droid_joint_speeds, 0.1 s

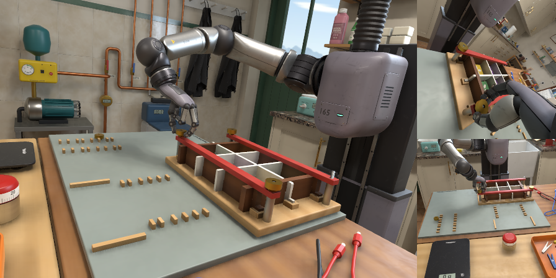R joints 115 46 52 81 148 80 78, 476 -165 98, 0 0 -100, -51 86 0, 25, tips 13 21 104, 20 59 105, 5 59 104, -8 37 47. Torso joints 756. Base. Camera 796 428 261, -54 -80 -25, -84 53 12

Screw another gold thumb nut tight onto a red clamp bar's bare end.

[-0.19, -0.60, 0.11, -0.46, -0.46, 0.97, -1.57, 0.68, 0.000, 0.000, 0.000, 0.000, 0.000, 0.000, 0.000, 0.000, 0.000, 0.000, -0.005, 0.010, 0.000, 0.000, 0.000, 0.00]
